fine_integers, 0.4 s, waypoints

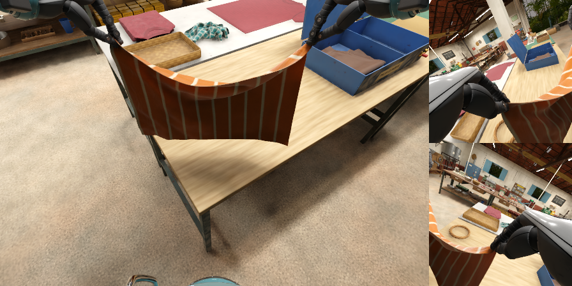R 565 -211 421, 15 40 -90, 87 37 31, 0, tips 11 49 122, 22 46 124, 3 51 127. L 563 211 422, 15 -40 -91, -88 37 -31, 0, tips 14 -43 124, 21 -48 125, 4 -45 125. Base. Head 0 52. Camera 118 0 639, 61 0 -79, 0 -100 0
56505,-21130,42144,-15778,-25280,-6530,0,1079,4894,12206,2164,4608,12421,284,5052,12678,56318,21146,42175,15892,-25285,6529,0,1403,-4258,12357,2141,-4839,12505,389,-4524,12490,0,0,0,3,9093

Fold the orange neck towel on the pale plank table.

56512,-22070,42138,-15736,-25289,-6517,43,2060,8273,10081,1727,2085,10851,501,3300,11616,56320,22082,42172,15957,-25253,6542,77,2064,-8023,10009,1750,-2124,10928,607,-3193,11620,25,-37,-2,3,9090
